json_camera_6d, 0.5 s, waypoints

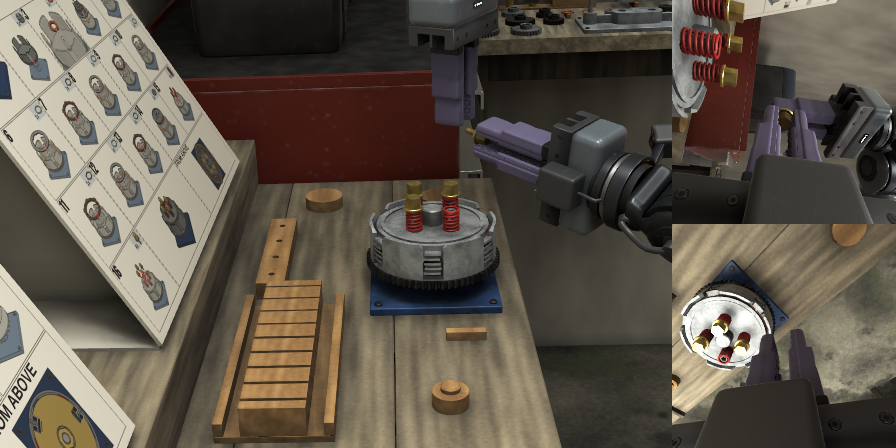R 119 -115 1040, 5 92 40, 56 -35 75, 14. L 149 -80 984, -74 -36 57, 3 -86 -51, 12. Base. Camera 468, -5 -92 -40
{"right": {"position": [0.119, -0.115, 1.040], "rotation": [-0.828, -0.183, 0.530, 0.558, -0.354, 0.750], "gripper": 0.014}, "left": {"position": [0.149, -0.080, 0.984], "rotation": [-0.676, 0.355, -0.646, 0.031, -0.862, -0.506], "gripper": 0.012}, "base": [0.000, 0.000, 0.000]}

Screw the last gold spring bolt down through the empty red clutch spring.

{"right": {"position": [0.124, -0.122, 1.095], "rotation": [-0.972, -0.045, 0.229, 0.228, -0.395, 0.890], "gripper": 0.014}, "left": {"position": [0.139, -0.077, 0.974], "rotation": [-0.589, 0.439, -0.679, -0.277, -0.898, -0.341], "gripper": 0.000}, "base": [0.000, 0.000, 0.000]}
